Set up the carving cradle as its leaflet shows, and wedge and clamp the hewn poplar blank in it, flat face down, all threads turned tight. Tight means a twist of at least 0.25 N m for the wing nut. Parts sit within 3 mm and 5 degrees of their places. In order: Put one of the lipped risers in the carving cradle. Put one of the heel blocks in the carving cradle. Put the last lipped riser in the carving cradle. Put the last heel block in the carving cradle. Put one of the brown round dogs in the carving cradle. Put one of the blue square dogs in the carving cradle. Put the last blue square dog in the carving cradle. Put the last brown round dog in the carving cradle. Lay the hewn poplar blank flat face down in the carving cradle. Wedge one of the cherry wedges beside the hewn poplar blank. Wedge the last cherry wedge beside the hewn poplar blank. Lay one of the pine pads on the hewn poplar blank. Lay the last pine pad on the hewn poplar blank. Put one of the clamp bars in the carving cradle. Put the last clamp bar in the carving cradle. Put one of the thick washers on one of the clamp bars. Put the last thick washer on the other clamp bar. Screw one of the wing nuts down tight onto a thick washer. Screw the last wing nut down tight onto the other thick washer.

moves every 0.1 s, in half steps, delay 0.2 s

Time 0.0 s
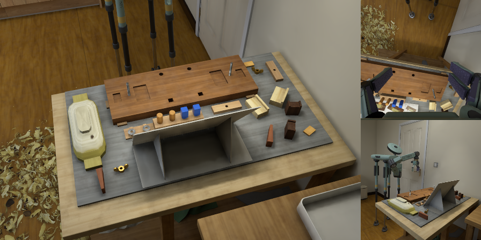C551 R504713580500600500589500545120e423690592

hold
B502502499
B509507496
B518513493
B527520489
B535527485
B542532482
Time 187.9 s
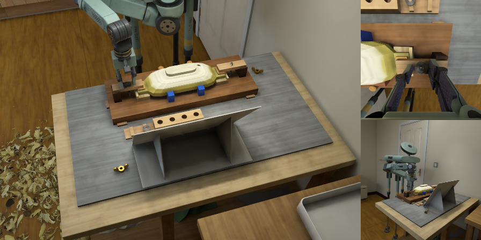C551 R448753497500600500404500473038e404704575

R518470464
R529484440
R540506420
R547526406
R549534401500500500500
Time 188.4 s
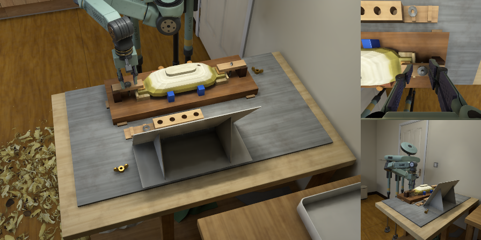C551 R451747490500600500404500473038e406700568

R547538402
R545542407498500501500
R539546418
R528548443
R516544465
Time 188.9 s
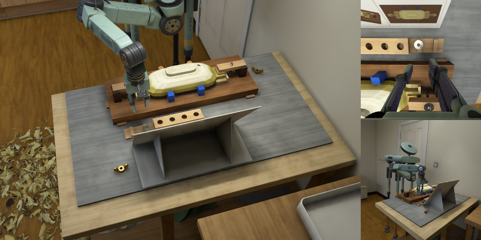C551 R462754468501600501404501473038e414701541

R505528487
R500512496
R500504500
hold
R500502500
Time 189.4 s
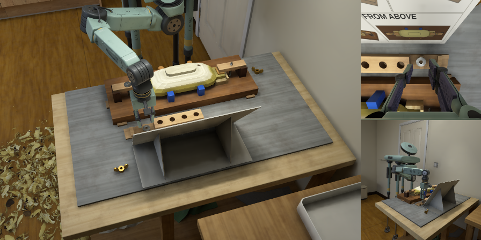C551 R467764457500600501404500473038e418705532

hold
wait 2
R500512500
R501524502
R501536502
R498538501
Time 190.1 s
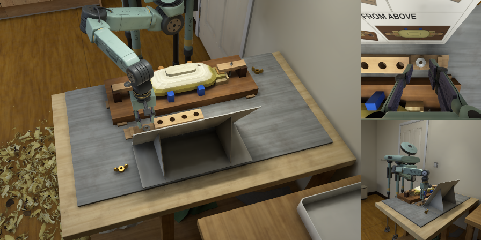C551 R467765457500600500404500473038e417706532

R498534501
R500528500
R500516500
hold
hold
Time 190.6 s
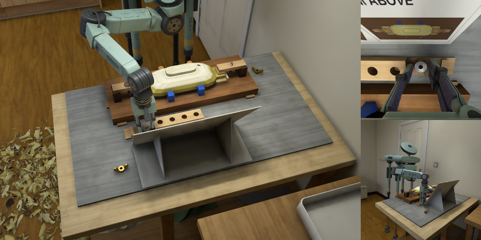C551 R467774457500600500404500473038e416710532

R500500500500500500486
hold
hold
hold
hold
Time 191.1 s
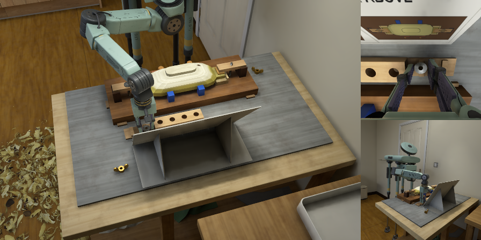C551 R467774457500600500404500473033e416710532

hold
R500500500500500500495
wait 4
R503480501
R505458502
R516432513
R531422526
R553424543e507482501
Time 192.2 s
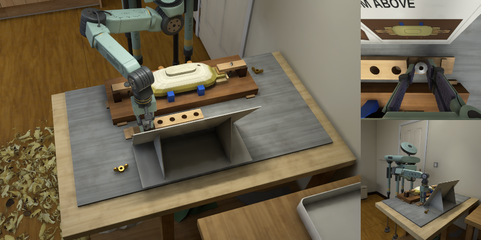C551 R468770457500600500404500473028e417708532

R571438555e507494495
R584458564e512486493
R588472569e516480491
R592478574e516502476
R591482572e520504470
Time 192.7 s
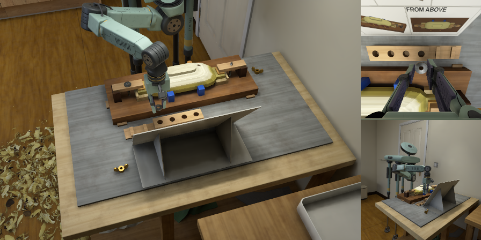C551 R480754467500600499404500473028e419702533

R591484572e529488470
R594482573e536492461
R594482573e541500452
R591484572e549490456
R591482572e558488452
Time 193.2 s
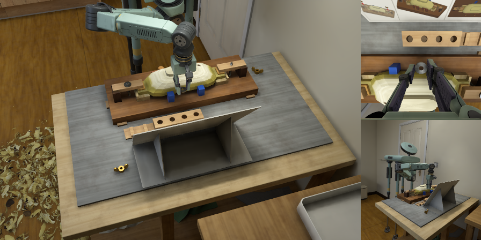C551 R506748488500600499404499473028e425699526

R594480573e568492445
R594482573e578500439
R591484572e585496444
R592484574e596500444
R592486574e603498450
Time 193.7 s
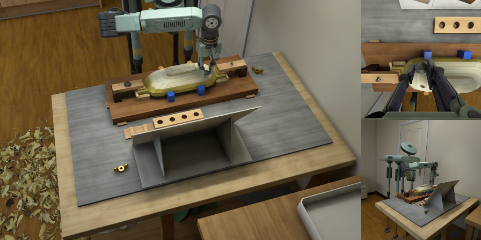C551 R530744506500600500404499473028e441697513

R585498566e604508454
R574512558e594514460
R555528542e567514474
R532538525e538510486
R514530512
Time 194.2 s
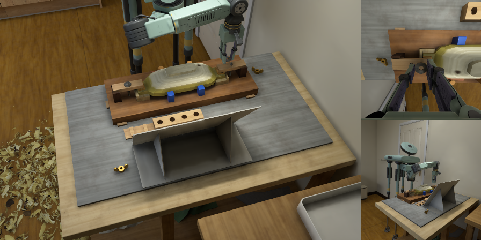C551 R552742524499600500404499473028e466697500

R503516503
R500506500
hold
hold
hold
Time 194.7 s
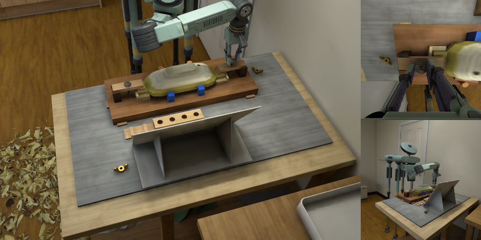C551 R556748528500600500404500473028e471699498

hold
R501502497
R501506497
R502508499
R500510500
R500510500
R500510500
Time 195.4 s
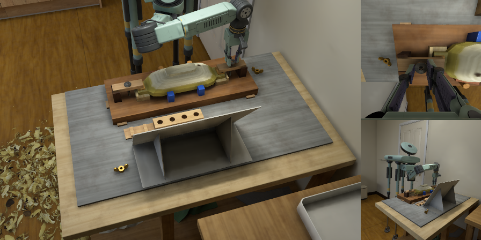C551 R556749527500600500404500473028e471699498

R501508502
R500510500
R500512500
R499510498
R500508500
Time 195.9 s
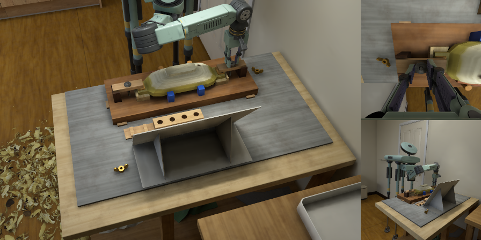C551 R556752528500600500404500473028e471700498

hold
hold
R500500500
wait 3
R500500500500500500510
hold
hold
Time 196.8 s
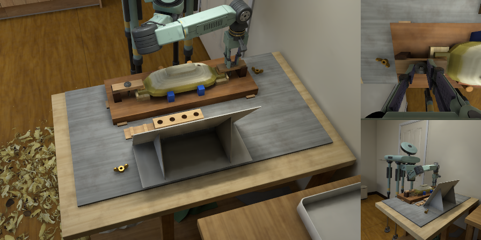C551 R556753527500600500404500473028e471701498

hold
R500494500500498500500
R503480501500490500500
R507468501500478500500
R513466505500458500500
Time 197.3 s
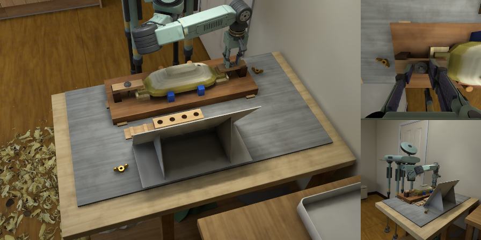C551 R556752528500600500404500473038e471701498

R518474507501440502504
R521484509500432500500
R521490509500432500500
R519494509500430500500e541532485
R521496509500430500500
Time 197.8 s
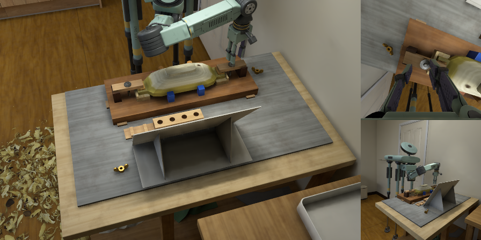C551 R560745529500600500422500437042e477702496

R521498509500432500500e527504497
R519500509500432500500e522492501
R519500509500432500500e525502498
R521502509500430500500e522498500
R521502509499432498500e520496502
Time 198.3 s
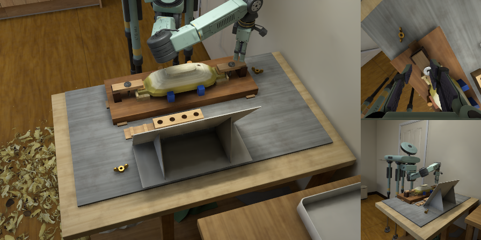C551 R565744531499600500473500404042e486706494

R519502509499432498500e523506499
R519502509500432500500e520498500
R521504509500430500500e520496502
R519502509500432500500
R519502509502432499500e525512498
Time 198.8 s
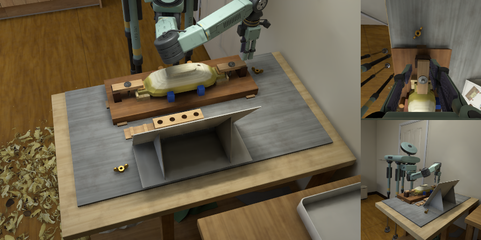C551 R570745533500600500534500406042e492706494

R520502507500432500500e519494503
R521502509500432500500e520498502
R519502509500430500500e525502502
R519504509500432500500e519494505
R519504509500432500500e519498503
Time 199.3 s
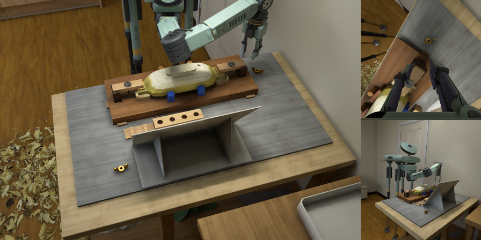C551 R575745536500600500582500443042e498707494

R519502509500432500500e526512500
R521504509502430499500e519500503
R521506509501430497500e518496506
R519508509499432498500
R521510509500434500500e524512501
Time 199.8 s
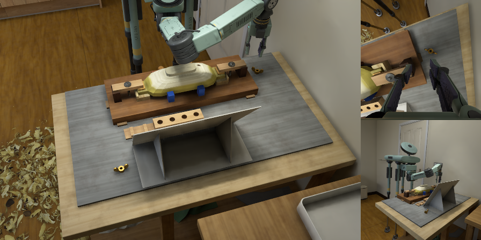C551 R581746538499600501600501501042e504707495

R521514509500432500500e519498505
R518518507500432500500e517502504
R519526509499430498500
R521536509500432500500e523524499
R519550509500434500500e515512500
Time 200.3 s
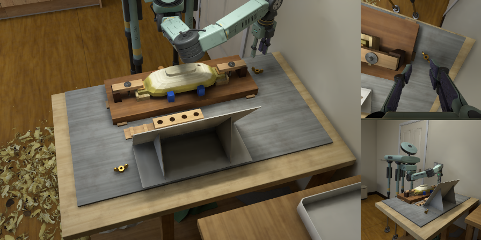C551 R586749540499600500581500558042e509708496

R516560506500446500500e509520496
R509566505499464498500e506530493
R505556502501482497500e501530493
R503534501500492500500
R500514500500498500500
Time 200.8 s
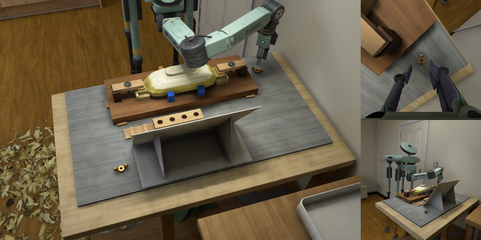C551 R590763542499600500542500591042e514714495

hold
hold
hold
R500500500
hold
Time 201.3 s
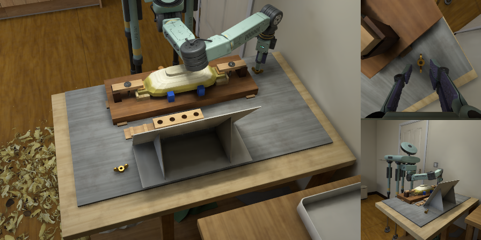C551 R590767542500600500539500592042e514716495

hold
R500512500
R498524501
R498534501
R500536500
R500534500
R498528501
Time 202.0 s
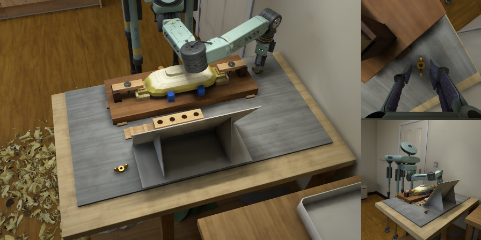C551 R590773542500600500539500592042e514718494

R500516500
R500506500
hold
R500500500500500500470
hold
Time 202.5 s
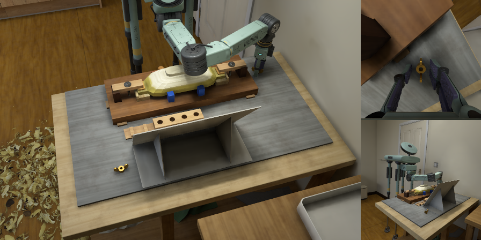C551 R590777542500600500539500592042e514721494

hold
hold
hold
hold
hold
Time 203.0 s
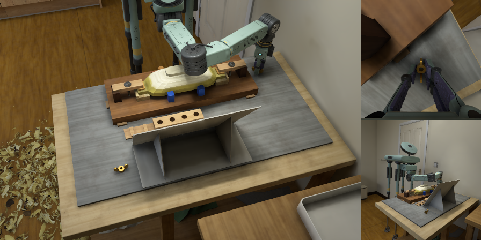C551 R590777542500600500539500592020e514721494

hold
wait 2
R500482500
R500460500
R497430497
R491412495
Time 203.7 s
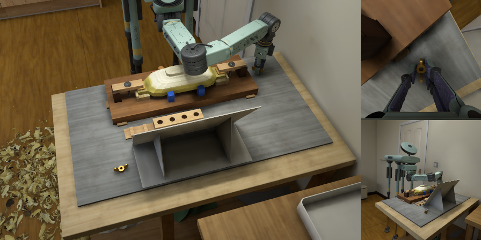C551 R590775542500600500539500592020e514721494

R483398492500498500500
R474398489500496500500
R458412483501494502500
R441432473501492502500
R422456464500490500500e414480493
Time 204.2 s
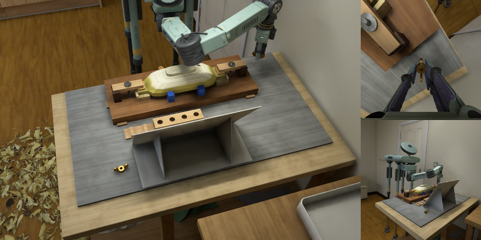C551 R586751540500600500538500593020e510710495

R409478460500488500500e394480495
R402488459501488502500e389496495
R407496461501488502500e394500501
R433514470501490502500e414496508
R457526481e442500507
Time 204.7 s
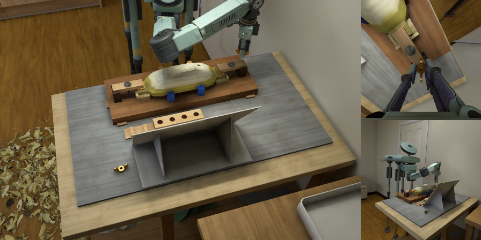C551 R564742531501600500529499596020e488706494

R478524490499496503500e472506501
R494514496
R500506500
hold
hold
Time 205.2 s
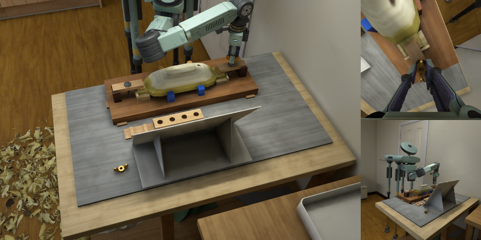C551 R556747527500600500524500597020e475707495

hold
R500500500
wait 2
R500502500
R497506499500502500500
R497508499
R499508498
R500508500
R500508500
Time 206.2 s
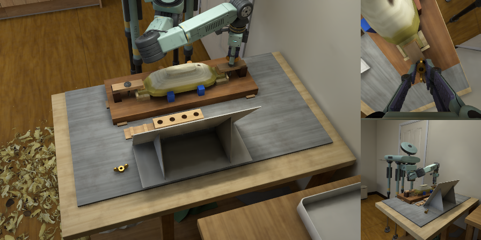C551 R556748527500600500525500597020e474707495

R500508500
R500510500
R500500500
hold
hold
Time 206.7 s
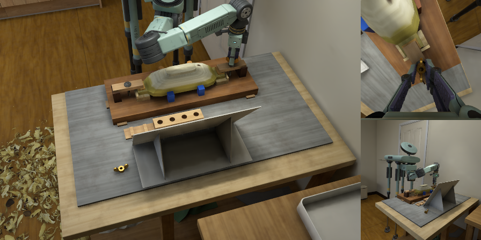C551 R556749527500600500525500597020e474708494

hold
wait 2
R500502500500526500500
R499502498500554500500
R498502501500584500500
R498502501500604500500
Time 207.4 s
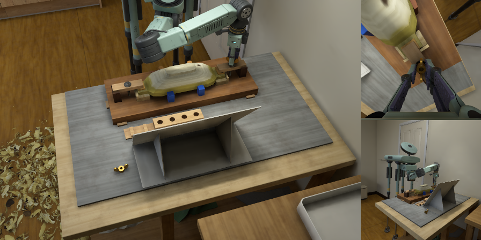C551 R556749527500600500536500593020e474707495

R498502501500616500500e487470514
R498502501500616500500e498500501
R500502500501616502500e500500500
R500502500501616502500e499494503
R500502500500618500500e501504497
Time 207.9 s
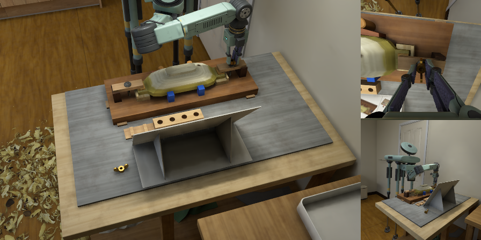C551 R556749527500600500593500536020e471700498

R500502500500616500500e504512494
R500502500500616500500e500500500
R500502500500614500500e499498503
R500502500501618502500e502502499
R500502500501618502500e501496502
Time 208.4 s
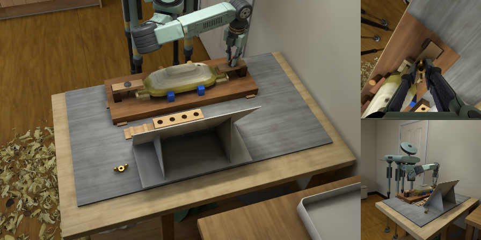C551 R556749528500600501579500438020e471700498

R500502500501616502500e500498500
R500502500498614501500e503504497
R500500500498616501500e500498500
R500500500501618502500e501496502
R500500500501618502500e502502499
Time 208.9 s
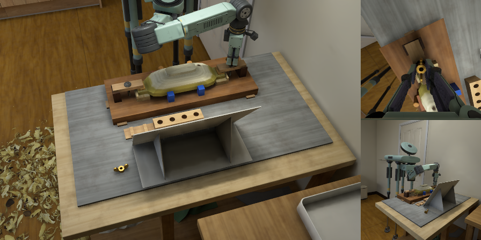C551 R556750528500600500477500403020e471700498

R500498500500616500500e504504498
R499498498500616500500e502502499
R499498498500616500500e500500500
R499498498501618502500e501496502
R499496498501612502500e503498501
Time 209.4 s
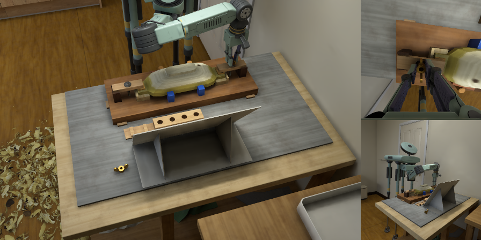C551 R556750528500600501404500471020e471700498

R499496498500594500500e499488507
R500496500498572501500
R500496500498540501500
hold
R500496500500502500500
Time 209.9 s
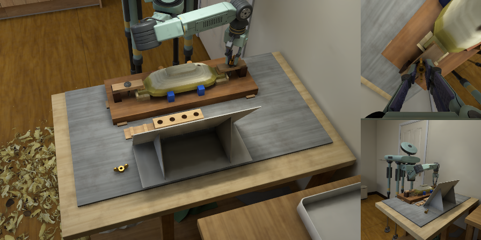C551 R556750527500600500414500551020e471698499

hold
R500500500
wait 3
R500498500500474500540
R500496500500442500540
R500498500500410500540
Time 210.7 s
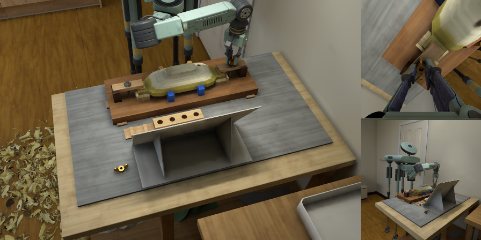C551 R556750527500600500415500552020e470696500

R500500500500390500538e522564471
R499502503500380500500e520554476
R500502500500378500500e512530488
R498502501500376500500e502502499
R498500501500374500500e499494503
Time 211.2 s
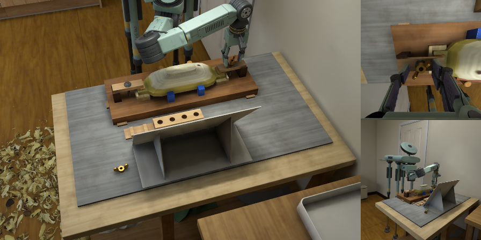C551 R556749528500600500406500467057e474708495

R498500501500376500500e500500500
R500502500500376500500e500500500
R500502500500374500500e496496502
R500500500500378500460e498496501
R500500500500378500460e499504498
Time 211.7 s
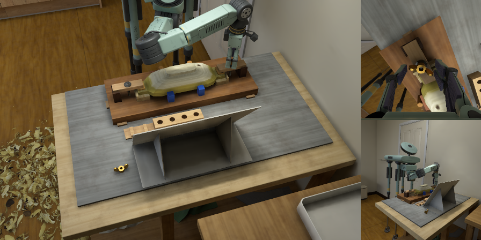C551 R556750528500600500489500401065e474708494

R499500498500380500460e498498501
R499500498500398500460e497502499
R498500501500428500461
R500502500500484500500
R500500500500540500500
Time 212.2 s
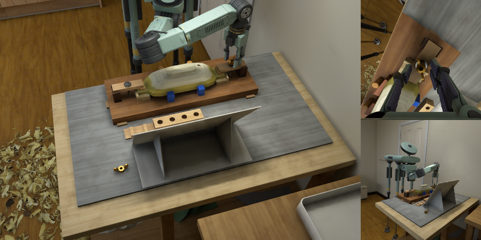C551 R556750527500600500577500437040e474708494

R500500500500586500500e487464514
R501500502500612500500e484458518
R500500500500622500500
R500500500500624500500e489468515
R500500500500622500490e498490505
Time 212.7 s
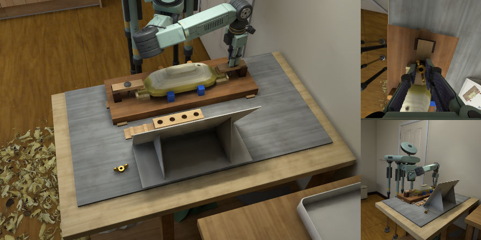C551 R556750528500600500532500405020e472704496

R500500500500624500500e504504498
R500498500501624502500e503506497
R500498500501624502500e502500499
R500498500500624500500e502500499
R500498500500626500500e501504497
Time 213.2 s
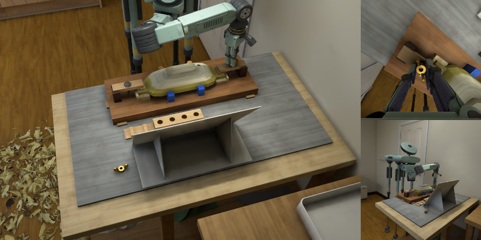C551 R556750528500600500430500428020e471700498

R500498500500624500500e503506497
R500498500500618500500e499496503
R500498500500600500500e502502499
R500498500500578500500e501498502
R500498500500544500500
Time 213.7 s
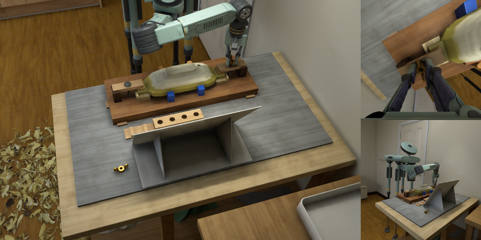C551 R556750527500600500404500528020e471700498

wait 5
R500496500
hold
hold
R500496500500474500540
R500496500500442500540
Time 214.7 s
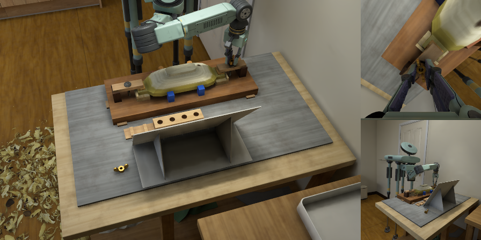C551 R556750527500600500415500553020e471700498

R500500500500410500540e518550477
R501502502500390500537
R501502502500380500500e514530487
R500500500500376500500e503498501
R498500501498376501500e499492503
